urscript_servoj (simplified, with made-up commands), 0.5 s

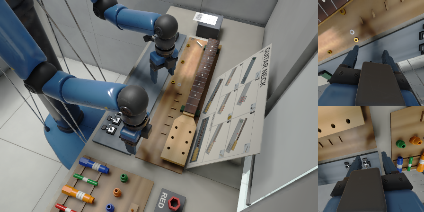R joints 5 8 101 0 -110 -1, 478 -250 83, -1 0 -100, -7 -100 0, 61. L joints -23 11 98 0 -109 -14, 462 52 84, 0 -1 -100, -60 -80 1, 72. Torso joints 725. Base. Camera 631 -536 742, -16 55 -82, 94 33 3
right: servoj([0.0850, 0.1460, 1.7641, -0.0016, -1.9162, -0.0156])
right: rq_move(89)
left: servoj([-0.3990, 0.1844, 1.7150, 0.0076, -1.8986, -0.2395])
left: rq_move(61)
set_torso([0.725])
set_base([0.000, 0.000, 0.0000])

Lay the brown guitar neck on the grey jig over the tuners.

right: servoj([-0.1661, 0.3508, 1.4793, 0.0021, -1.8349, -0.6313])
left: servoj([-0.1025, 0.2819, 1.5813, -0.0042, -1.8617, -0.9563])
set_base([0.000, 0.000, -0.0002])
